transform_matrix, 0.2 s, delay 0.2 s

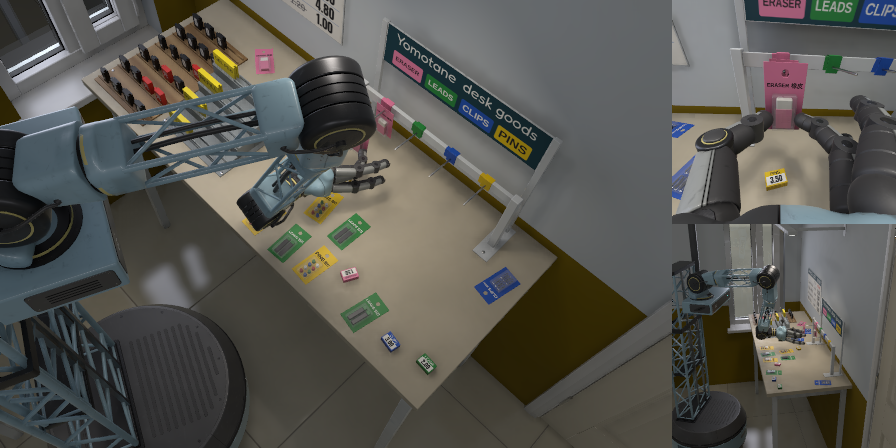R 713 140 969, 94 33 -10, 34 -94 0, 28, tips 0 -27 176, 30 95 176, 0 24 178, -30 94 176. Base. Camera 303 -620 2087, 23 45 -86, 92 -39 4
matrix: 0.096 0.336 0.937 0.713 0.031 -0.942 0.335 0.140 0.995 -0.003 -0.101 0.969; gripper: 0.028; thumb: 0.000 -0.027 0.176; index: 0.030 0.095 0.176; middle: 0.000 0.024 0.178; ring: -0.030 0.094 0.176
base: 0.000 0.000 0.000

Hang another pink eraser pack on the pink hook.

matrix: 0.096 0.337 0.937 0.744 0.031 -0.941 0.336 0.153 0.995 -0.003 -0.101 0.967; gripper: 0.013; thumb: 0.000 -0.019 0.173; middle: 0.000 0.011 0.173; ring: -0.030 0.095 0.176
